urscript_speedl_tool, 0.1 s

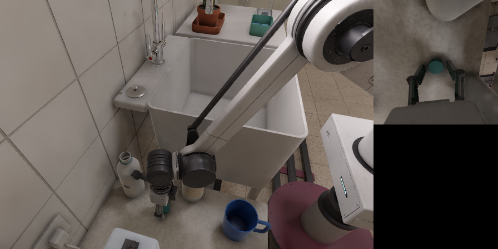R -61 730 320, -1 100 0, 26 0 97, 58. Camera 735, 2 70 71, 100 -3 0

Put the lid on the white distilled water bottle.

speedl(in_tool([0.001, 0.000, 0.003, 0.00, 0.00, 0.00]), a=5)
rq_move(139)
